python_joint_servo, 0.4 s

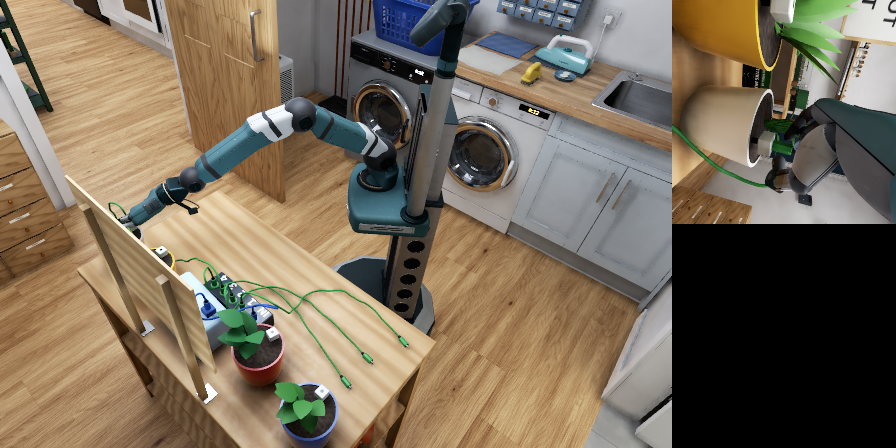R joints -26 48 72 -9 -61, 797 338 139, 81 -19 -56, 32 94 14, 16, tips 16 25 107, 17 68 108, 6 43 68. Torso joints 517. Base. Camera 171 1245 1038, 1 -73 -69, -100 -6 4
arm.servo_j([-0.457, 0.841, 1.255, -0.151, -1.071])
arm.gripper.move(0.016)
arm.move_thumb(0.016, 0.025, 0.107)
arm.move_index(0.017, 0.068, 0.108)
arm.move_middle(0.006, 0.043, 0.068)
torso.move(0.517)
base.move(0.000, 0.000, 0.000)

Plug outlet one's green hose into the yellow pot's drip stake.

arm.servo_j([-0.462, 0.816, 1.280, -0.150, -1.061])
arm.gripper.move(0.014)
arm.move_thumb(0.017, 0.028, 0.106)
arm.move_index(0.017, 0.066, 0.107)
arm.move_middle(0.006, 0.043, 0.074)
